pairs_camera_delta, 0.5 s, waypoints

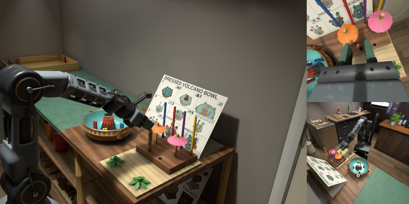R -25 88 1091, 65 48 59, 47 36 -81, 34. Base. Camera 668, 6 -93 -37

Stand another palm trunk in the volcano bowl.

position x=+16 y=+33 z=+26 rotation rx=-0.2 ry=+0.4 rz=+0.2 grip=-6 | base forward=+0 left=+0 turn_left=+0.0
